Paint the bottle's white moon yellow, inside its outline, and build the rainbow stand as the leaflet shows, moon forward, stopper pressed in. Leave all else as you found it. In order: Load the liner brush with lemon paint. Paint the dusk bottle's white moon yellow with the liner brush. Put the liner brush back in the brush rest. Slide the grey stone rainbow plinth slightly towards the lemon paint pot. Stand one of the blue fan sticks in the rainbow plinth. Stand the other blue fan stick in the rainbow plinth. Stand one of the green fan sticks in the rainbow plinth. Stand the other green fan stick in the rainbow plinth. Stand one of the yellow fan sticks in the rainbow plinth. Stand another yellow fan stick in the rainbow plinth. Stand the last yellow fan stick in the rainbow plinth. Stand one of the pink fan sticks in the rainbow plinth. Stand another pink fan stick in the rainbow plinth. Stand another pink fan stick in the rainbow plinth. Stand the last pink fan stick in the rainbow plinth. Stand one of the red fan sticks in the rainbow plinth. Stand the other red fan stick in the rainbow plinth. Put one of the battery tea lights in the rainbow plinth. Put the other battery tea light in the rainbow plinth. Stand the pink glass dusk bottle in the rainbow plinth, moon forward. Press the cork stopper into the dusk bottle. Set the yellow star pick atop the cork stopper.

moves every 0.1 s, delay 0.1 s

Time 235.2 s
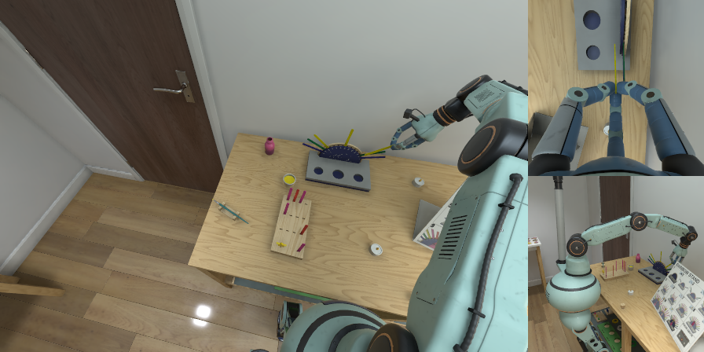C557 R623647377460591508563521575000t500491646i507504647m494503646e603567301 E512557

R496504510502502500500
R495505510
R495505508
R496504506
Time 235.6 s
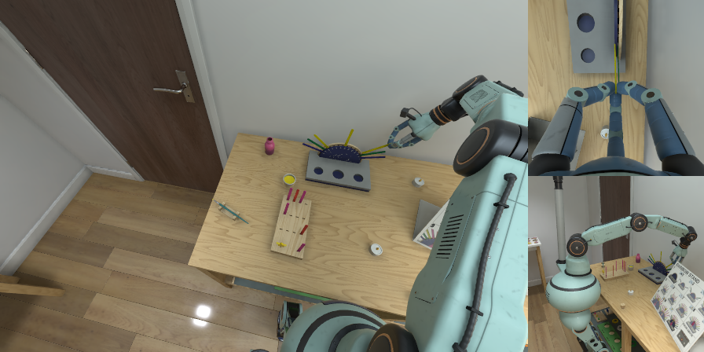C557 R621648380460591510564520574000t500491646i507504647m494503646e602569302 E512557

R498503504
R500501503
R500501502
R499502501
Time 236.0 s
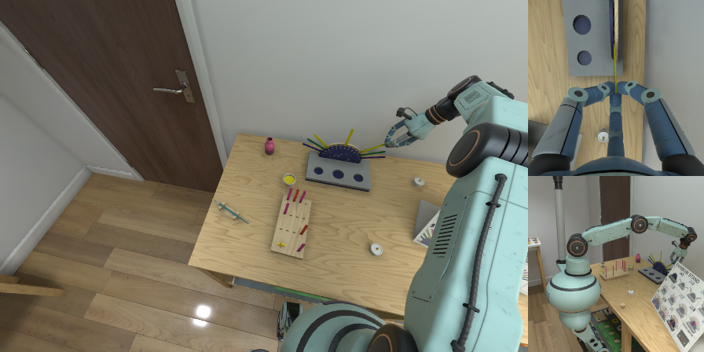C557 R620649382460591510564520574000t500491646i507504647m494503646e602571303 E512557

R498503501
R497503501
R496503500
R495504500
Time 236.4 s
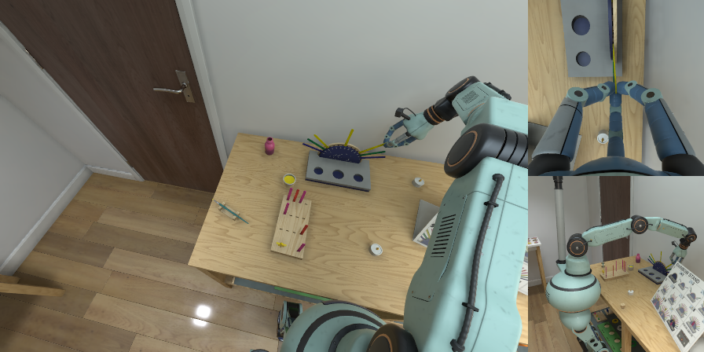C557 R619650382460591510564520574000t500491646i507504647m494503646e601572304 E512557

R494506500
R492507500
R492506501
R495504501
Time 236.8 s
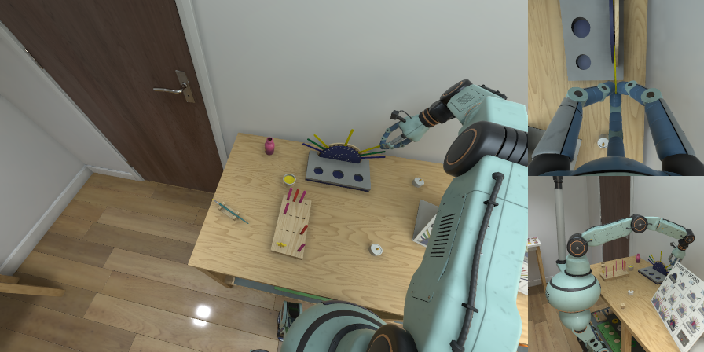C557 R617653382460591510564520574000t500491646i507504647m494503646e600570304 E512557

hold
hold
R500500500
hold
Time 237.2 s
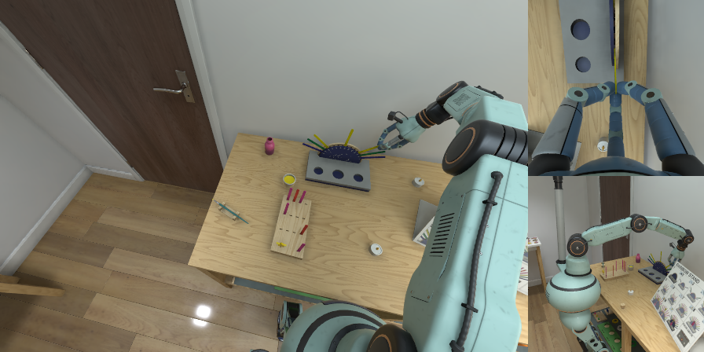C557 R615654383460591510564520574000t500491646i507504647m494503646e599570304 E512557

hold
hold
hold
Rt500502499i499498499m501499499
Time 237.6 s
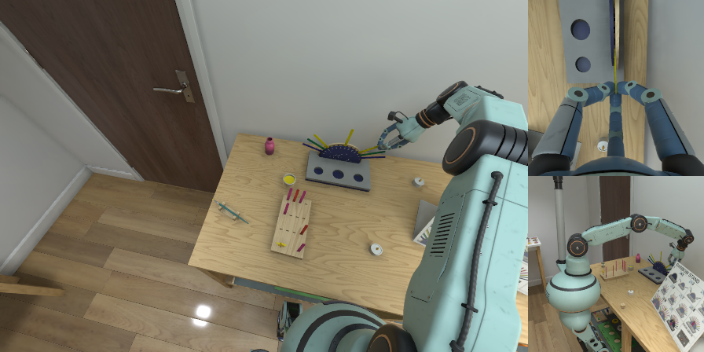C557 R615654383460591510564520574000t500491646i507504647m494503646e599570304 E512557

Rt500501500i500499500m500499500
Rt500498500i501501500m499501500
Rt500496500i503502500m497502500
Rt500493500i507504500m494504500
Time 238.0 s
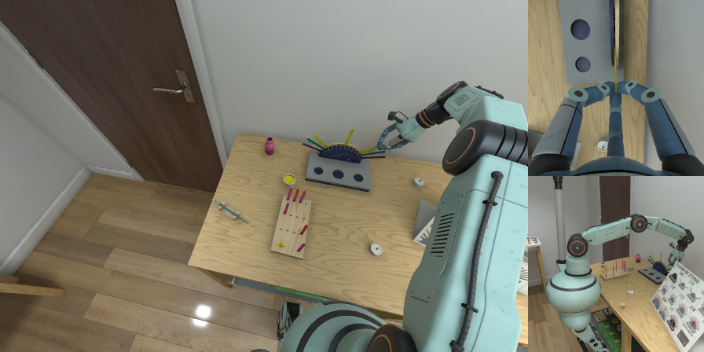C557 R615654383460591510564520574002t500490647i508505647m493503646e599570304 E512557

Rm494504500
Rt500497500i504502500
hold
R501497499m499501501
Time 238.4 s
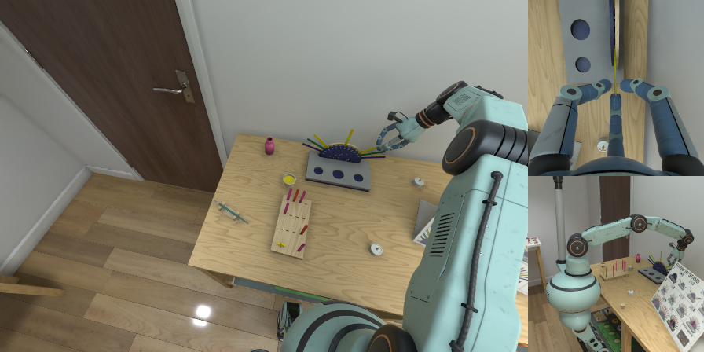C557 R615654383460591510564520574014t500484647i513508647m488507646e599570304 E512557

R505489497
R505482493499501499500
R494481485498501497500
R480482476496502494500
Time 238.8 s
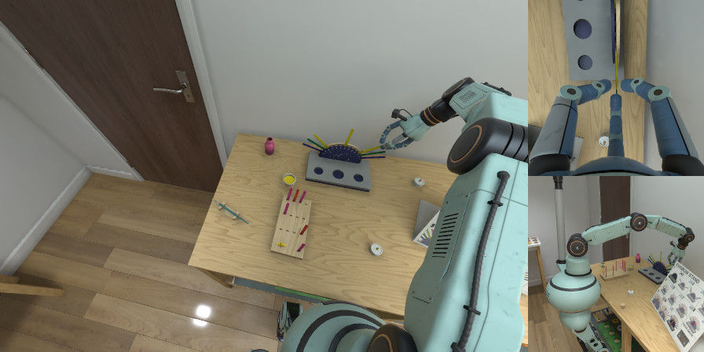C557 R617649381461591510565520574016t500484646i514508647m486508647e599567303 E512557

R467481466495502491500
R459481459494503489500
R456484456493503488500
R455488456493503487500
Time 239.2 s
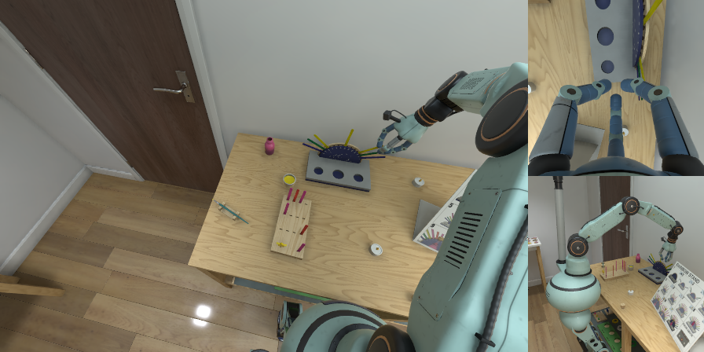C557 R605642367472596506569516570016t500484646i514508647m486508647e588542294 E512557

R454492456493504487500
R454496455493504487500
R453500455493504486500
R453503455493504486500
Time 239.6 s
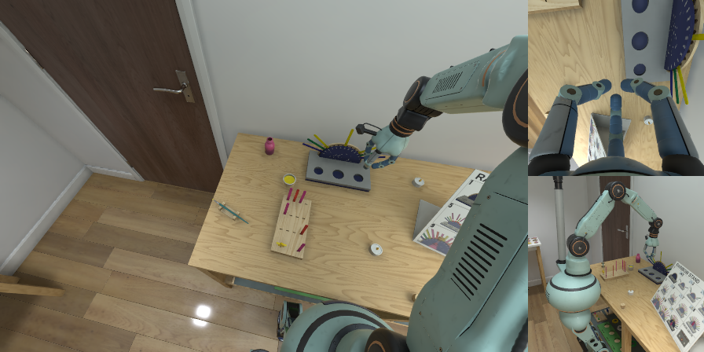C557 R589638350489599499575509566016t500484646i514508647m486508647e572524282 E512557

R453507456493504487500
R454510457493504487500
R454512457494504486500
R454513457495504486500
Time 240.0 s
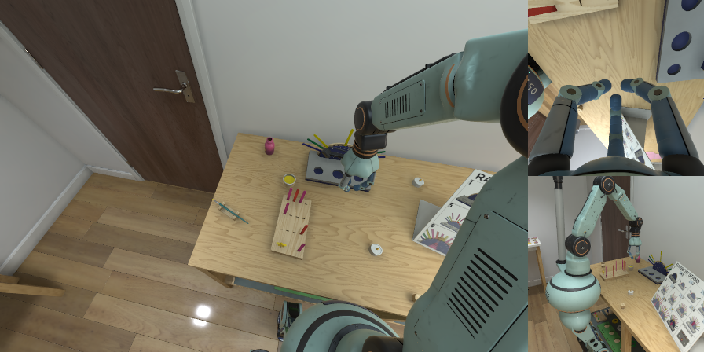C557 R567641328512599489580497560016t500484646i514508647m486508647e558517274 E512557

R454515457495504487500
R454516458495504487500
R457515461495504488500
R461514465496504489500
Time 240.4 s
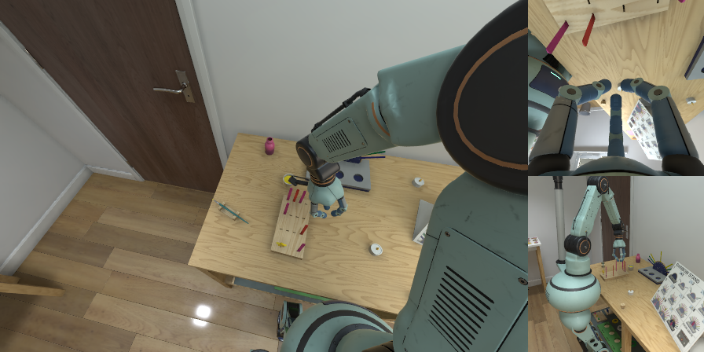C557 R548647309532593481581484557016t500484646i514508647m486508647e545518273 E512557

R470511472497503492500
R481508482498502495500
R491504492
R498501498499501500500
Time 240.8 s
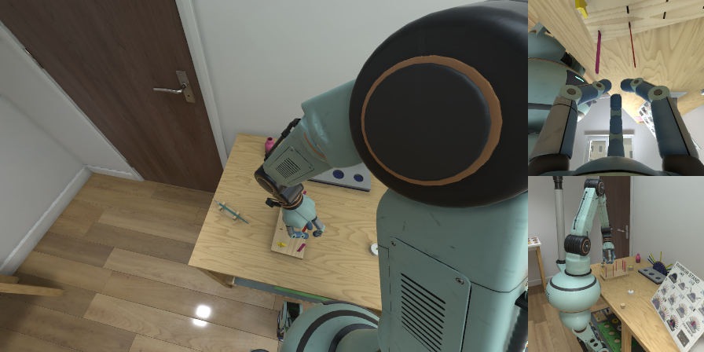C557 R536651297543587477580475555016t500484646i514508647m486508647e533521275 E512557

hold
hold
hold
hold
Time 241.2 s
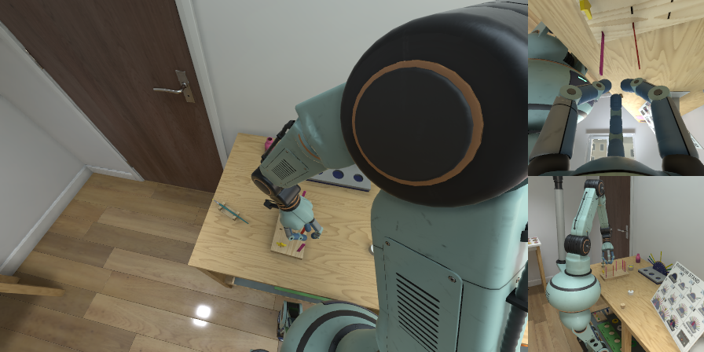C557 R535652296543587476580475554016t500484646i514508647m486508647e532522275 E512557

hold
hold
hold
hold
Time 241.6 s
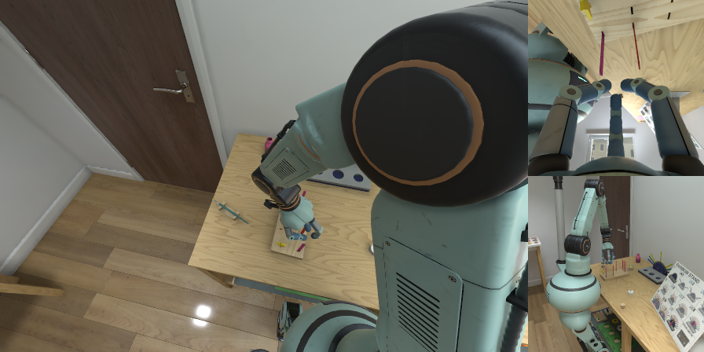C557 R535652296543587476580475554016t500484646i514508647m486508647e532522275 E512557

hold
hold
hold
hold
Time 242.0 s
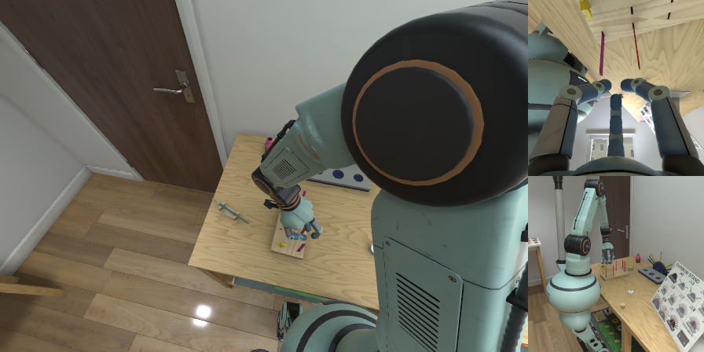C557 R535652296543587476580475554016t500484646i514508647m486508647e533522275 E512557

hold
hold
hold
hold
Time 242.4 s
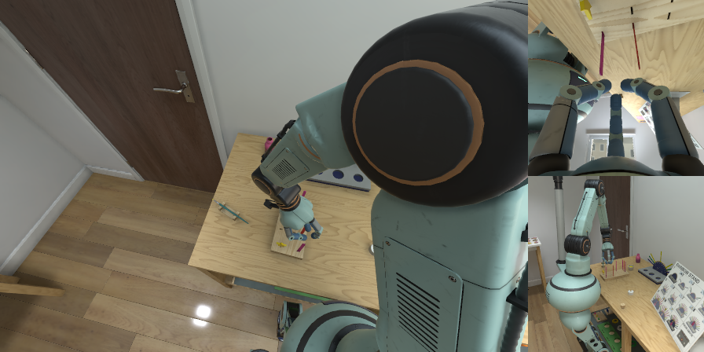C557 R535652296543587476580475554016t500484646i514508647m486508647e533522275 E512557

hold
hold
hold
R498504494500493500500
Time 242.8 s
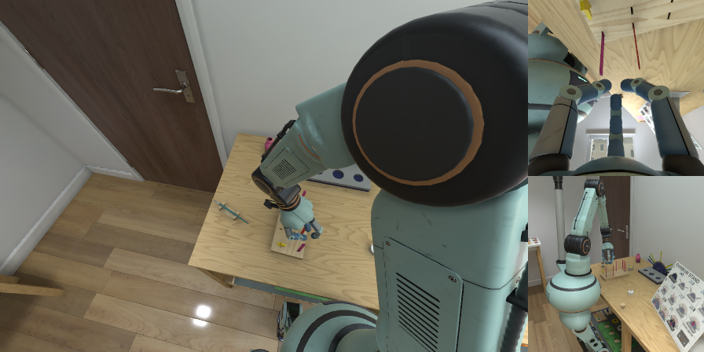C557 R535652296543587476580475554016t500484646i514508647m486508647e533522275 E512557

R497508488500486501500
R496511485500483501500
R496512486500484500500
R497514492500490500500
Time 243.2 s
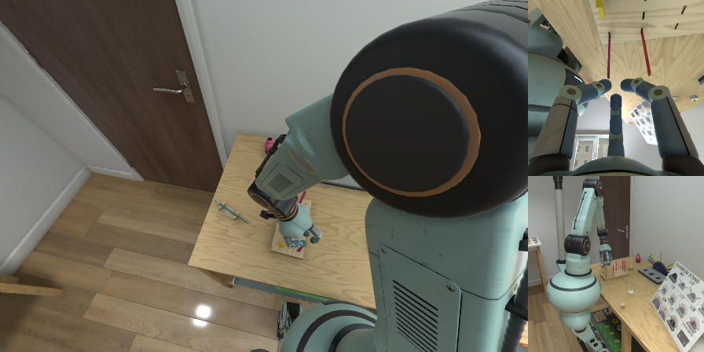C557 R534654293546587482572476565016t500484646i514508647m486508647e530521273 E512557

R498515497
R500510500
R500504500500500500500
hold
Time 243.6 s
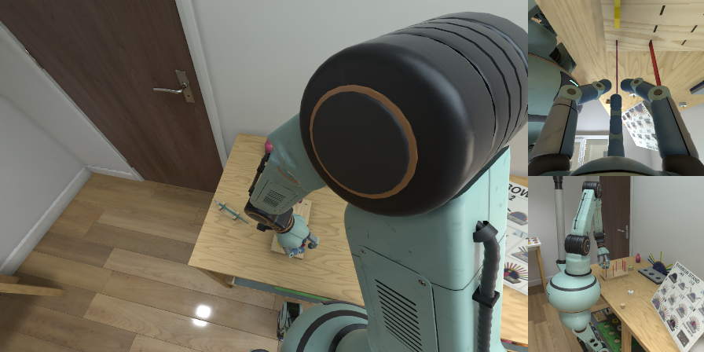C557 R533660290548587487564476573016t500484646i514508647m486508647e526524275 E512557

Rt500505500i495497500m505497500
hold
Rt500505500i495497499m505497499
Rt500505500i495497499m505497499
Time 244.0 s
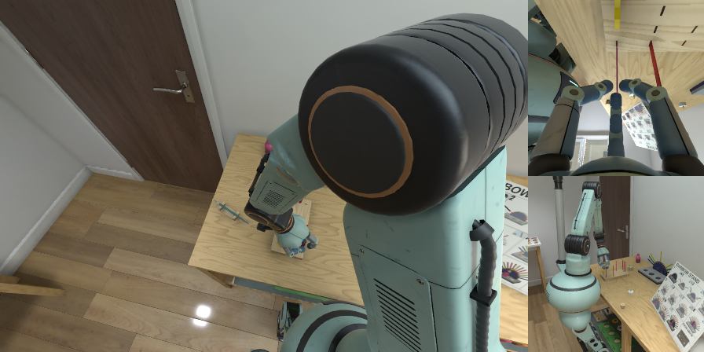C557 R533660290548587487564476573009t500488647i511506647m489506647e525524275 E512557

Rt500505500i495497500m505497500
Rt500505500
Rt500502499i498498498m502499498
Rt500502498i497498497m503498497
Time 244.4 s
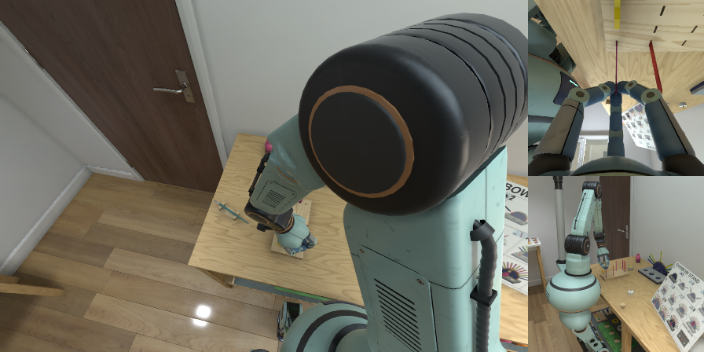C557 R533660290548587487564476573001t500492647i507505648m493504648e525524275 E512557

hold
hold
Rm502499499
hold
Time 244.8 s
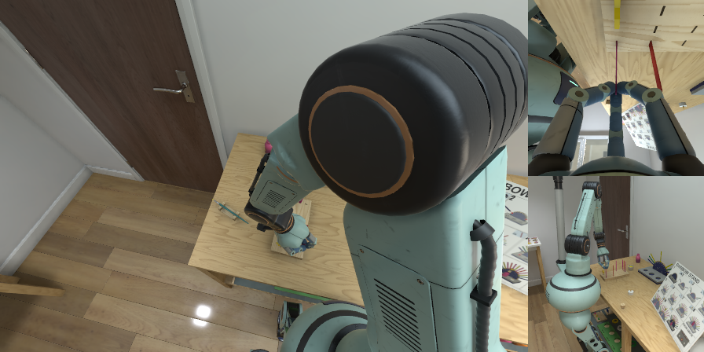C557 R533660290548587487564476573001t500492647i507505647m493504646e525524275 E512557

hold
hold
R501491500
R501483500
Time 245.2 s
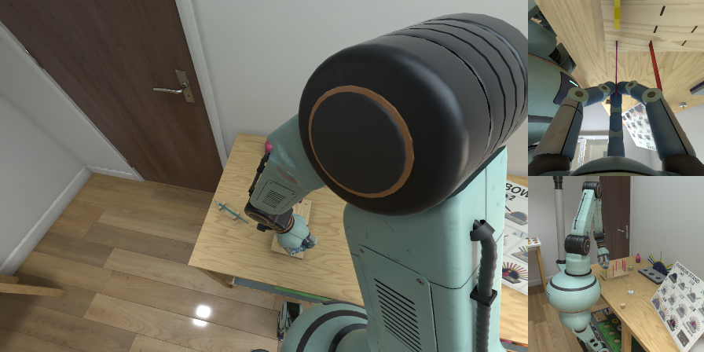C557 R533660290548587487564476573001t500492646i507505647m493504646e525524275 E512557

R501481500
R501484500
R501490500
hold
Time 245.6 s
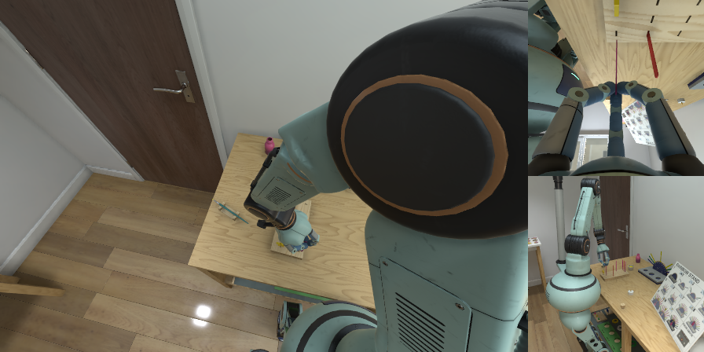C557 R534653290547587487564476573001t500492646i507505647m493504646e529520270 E512557

hold
hold
hold
hold
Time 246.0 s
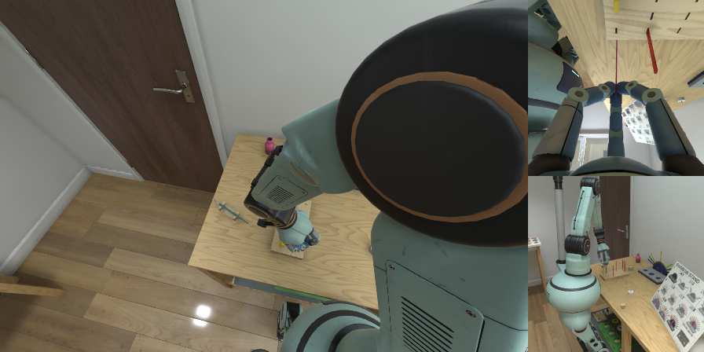C557 R534652290548587487564476573001t500492646i507505647m493504646e530519270 E512557

hold
Ri498497498
hold
hold
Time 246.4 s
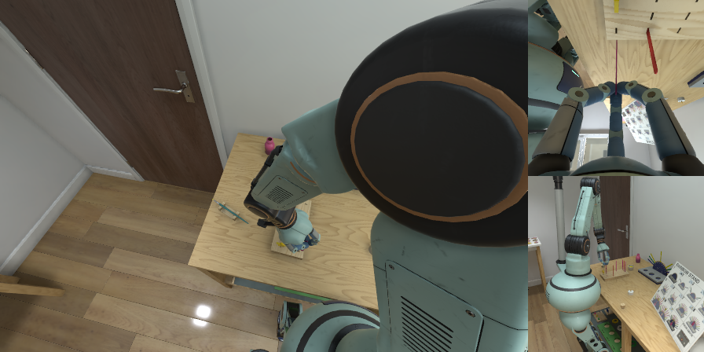C557 R534652290548587487564476573001t500492646i507505646m493504646e530519270 E512557

hold
hold
hold
hold
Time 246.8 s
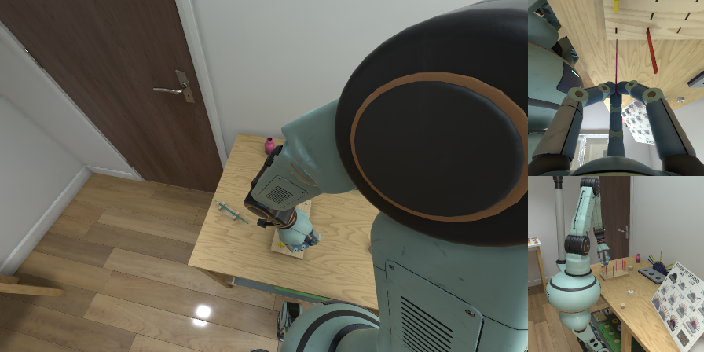C557 R534652290548587487564476573001t500492646i508504646m493504646e530519270 E512557

R509497508
R519493517
R530489527500500501500
R537486535501500502500
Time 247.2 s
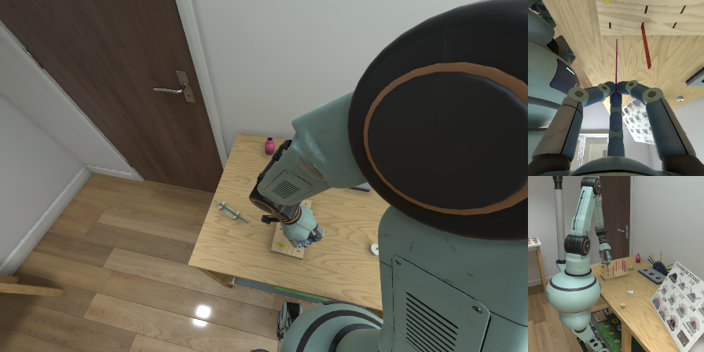C557 R538651294548587487564476573001t500492646i508504646m493504646e533519270 E512557

R540485540501499502500
R541484543501499501500
R539484545501499501500
R537485546501499502500
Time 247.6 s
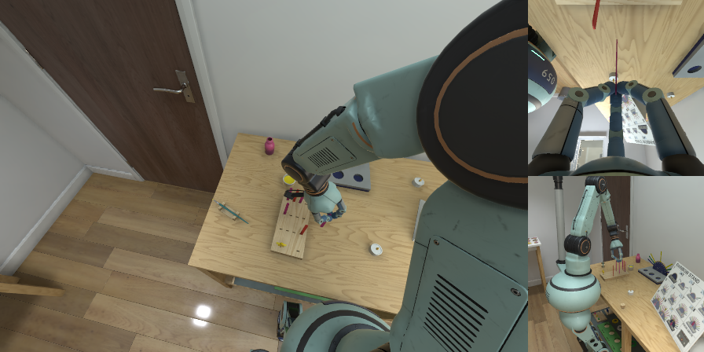C557 R554645310544589488565478573001t500491646i508504646m493504646e544517272 E512557

R536486549501499502500
R534487551501499502500
R531489552501499502500
R529489554502499502500
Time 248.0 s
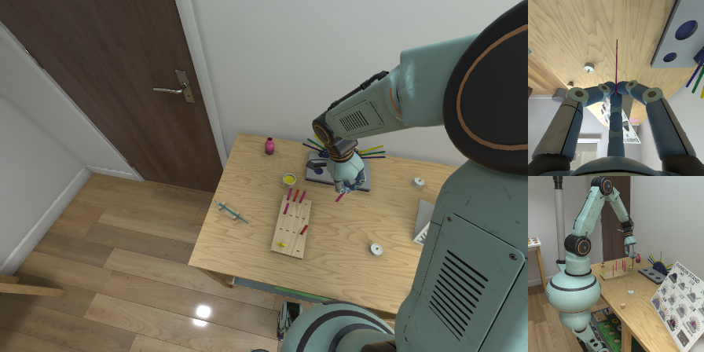C557 R569639331541591488565480573001t500492646i508504646m493504646e552520278 E512557

R527489555502499503500
R525490555502499503500
R524491555502499503500
R524491555501499503500
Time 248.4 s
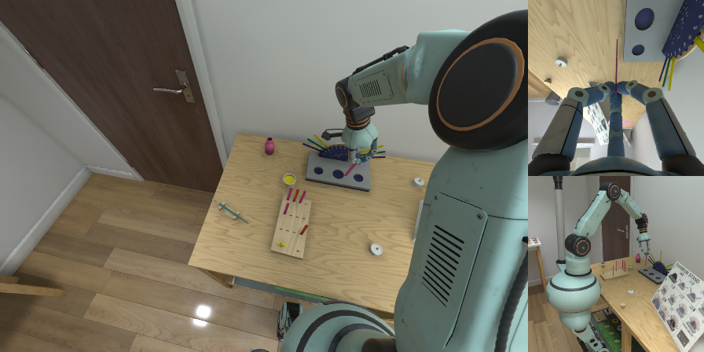C557 R581634355536593490565482574001t500491646i508504646m493504646e558528288 E512557

R524491553501499503500
R523492547502499503500
R518493535502499502500
R513495524
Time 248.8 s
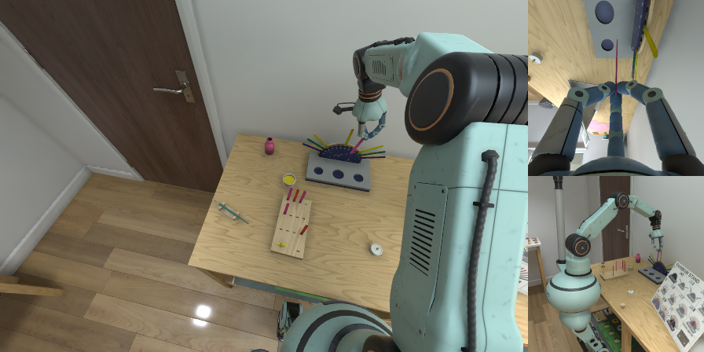C557 R591630377531595491565485574001t500492646i508504646m493504646e564542300 E512557

R506498512
R502500504501500500500
hold
hold
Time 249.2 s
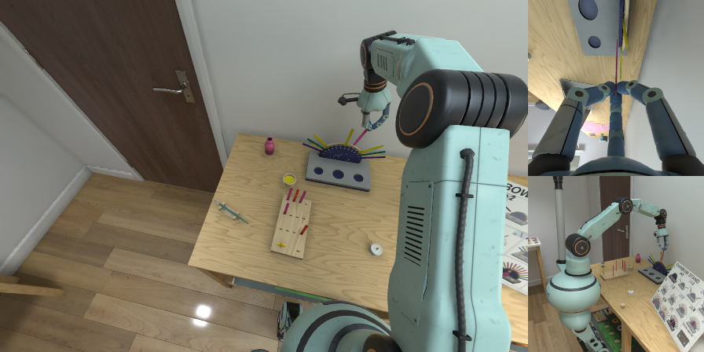C557 R594629383530595493565485574001t500491646i508504646m493504646e566548304 E512557

R499500500
hold
hold
hold
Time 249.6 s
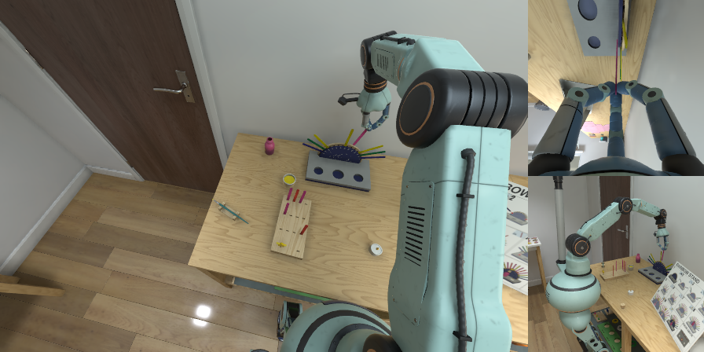C557 R594629383530595493565485574001t500492646i508504646m493504646e566547304 E512557

R501506504499499502500
R502511507499499504500
R501513507499500503500
R500509506
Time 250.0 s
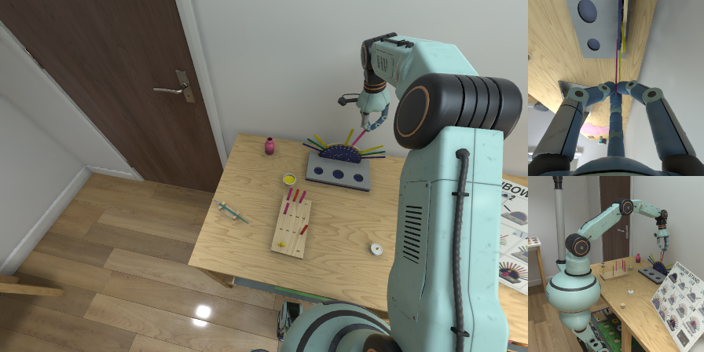C557 R594631385528596492565487575001t500491646i508504646m493504646e567550306 E512557

R500506504
R500504503
R500502503
R500501503
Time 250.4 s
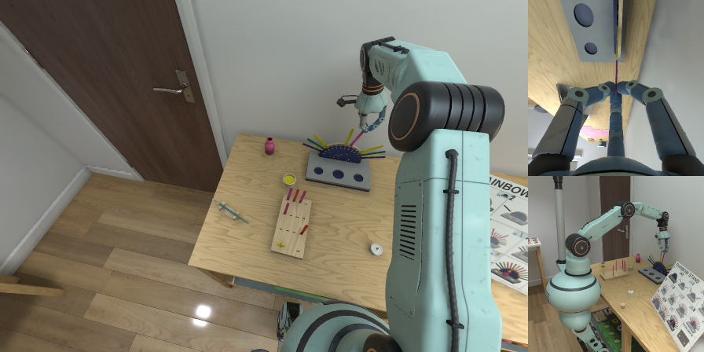C557 R594634387527596492565488575001t500491646i508504646m493504646e567554308 E512557

R500502502
R500503501
R500504500
R499505499
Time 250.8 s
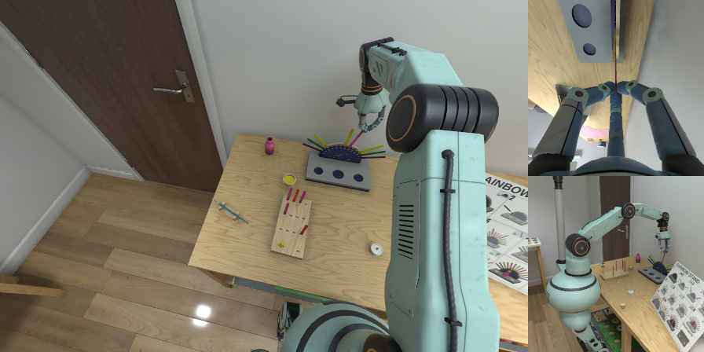C557 R594635388527596492565488575001t500492646i508504646m493504646e567555309 E512557

R498507499i498498499m503499498
R498508499
R498510499
R497510499
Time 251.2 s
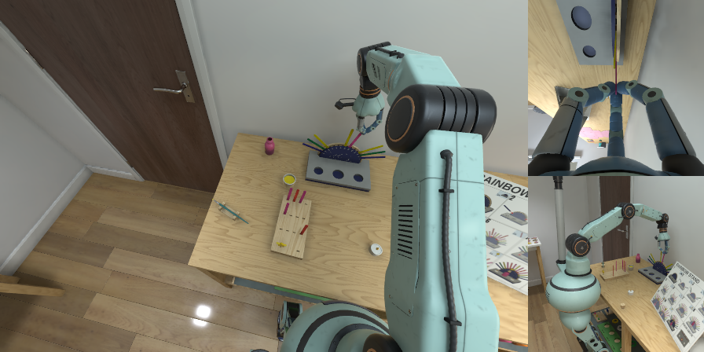C557 R594638387527596492565488575001t500492646i508505646m494504646e567556309 E512557

R498506500
hold
hold
hold
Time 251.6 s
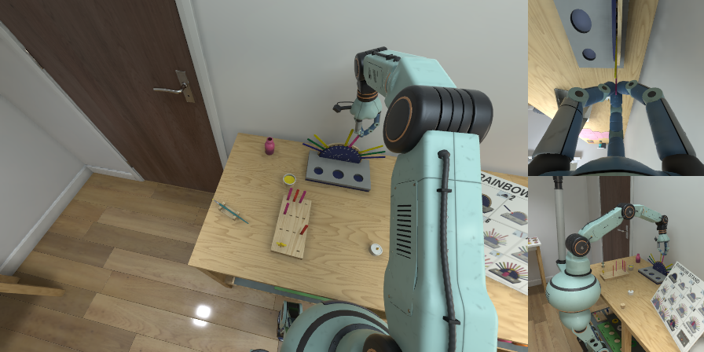C557 R593641387527596492565488575000t500492646i508505646m494504646e566556309 E512557

hold
Rm501499499
hold
Rt500501500i499499500m501499500
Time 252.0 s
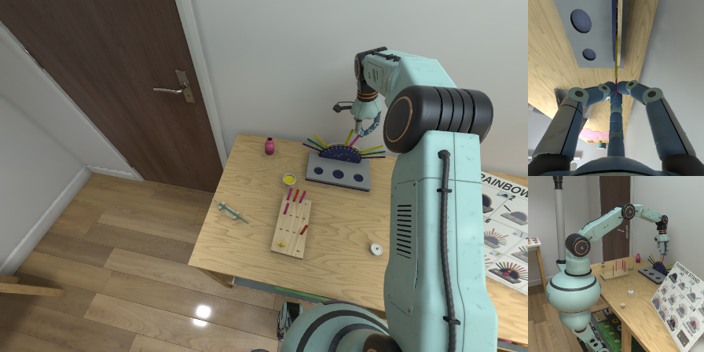C557 R593641387527596492565488575001t500492646i508505646m494504646e566556309 E512557

Rt500501500i500499500m501500500
Rt500498500i502501500m498501500
R500501500t500495500i504502500m497502500
Rt500493500i506503500m494503500
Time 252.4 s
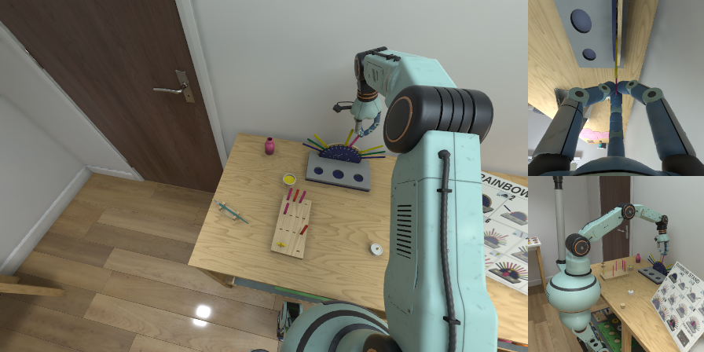C557 R593641387527596492565488575002t500491647i509505647m493504646e566556309 E512557

hold
Ri503502500
Rm498501501
R499494500
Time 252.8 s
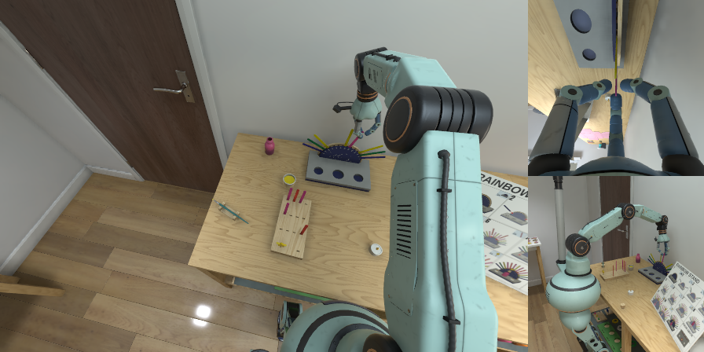C557 R593641387527596492565488575015t500484647i514508647m488507646e566556309 E512557

R499485499500500501500m499501500
R494481493500501501500
R488485485501503502500
R478490475503504504500
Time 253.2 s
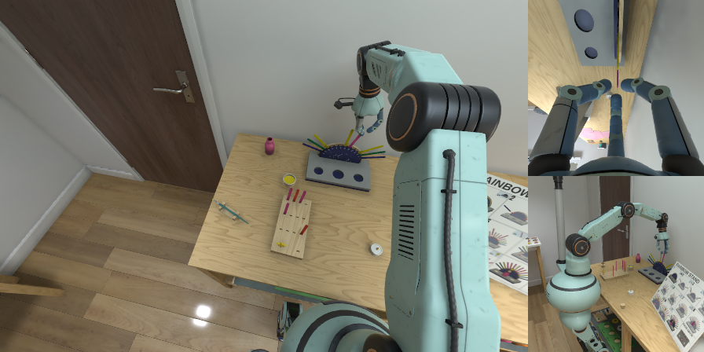C557 R592637387526596492565489575016t500484647i514508647m487508647e566553307 E512557

R470495465503505506500
R464501459503507506500
R462507459503507507500
R461513460503507507500
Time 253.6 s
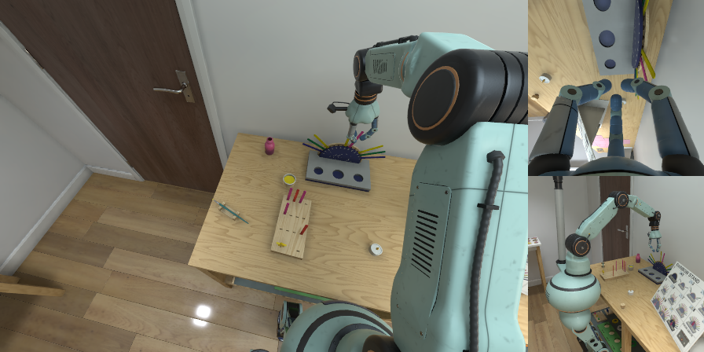C557 R582633375520598494571490570016t500484647i514508647m486508646e562537297 E512557

R462517462503507507500
R461520463502507507500
R461522464502507508500
R462523466502507507500
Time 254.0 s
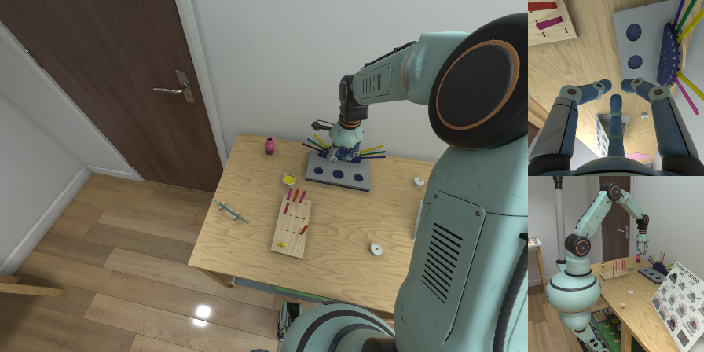C557 R563641356509600498580494560016t500484647i514508647m486508646e557526287 E512557

R465522467502506507500
R472518473501505506500
R480513480501504504500
R488508489
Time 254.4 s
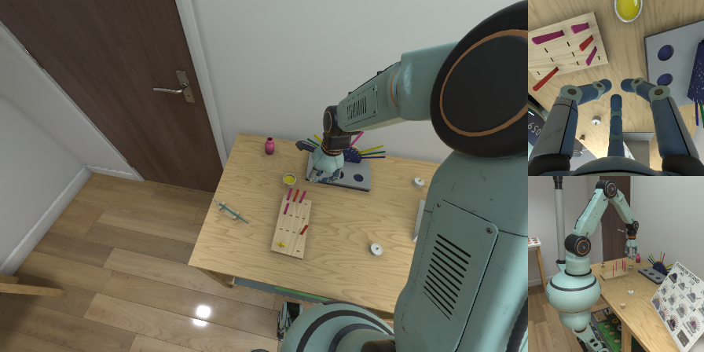C557 R548650342500600500585500553016t500484647i514508647m486508646e554523282 E512557

R495503496500501502500
hold
hold
hold
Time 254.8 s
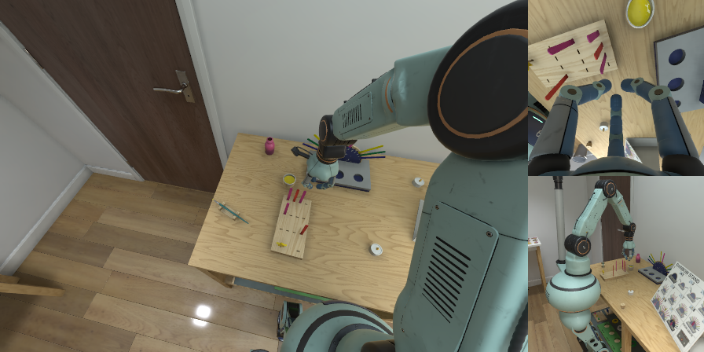C557 R545652339498600501586502550016t500484647i514508647m486508646e553523282 E512557

hold
hold
hold
hold
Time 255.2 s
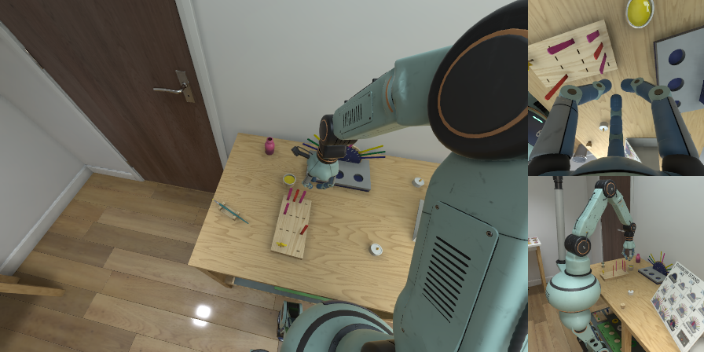C557 R545652339497600501586502550016t500484647i514508647m486508646e553523282 E512557

hold
R495504497500492500500
R489509493500485500500
R487512492500483500500
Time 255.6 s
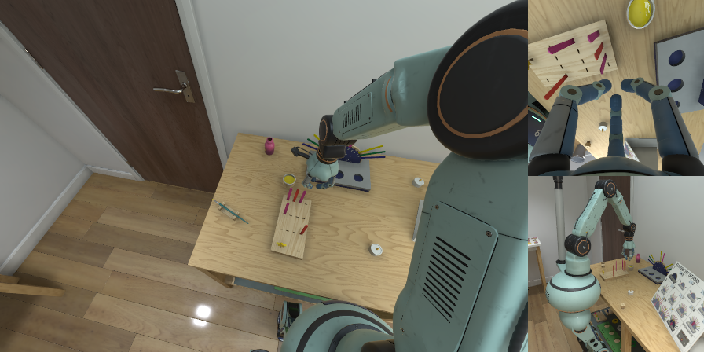C557 R544652338497600501584502554016t500484647i514508647m486508646e552523282 E512557

R488513492500484500500
R492515495500490500500
R496515498500496500500
R499510500
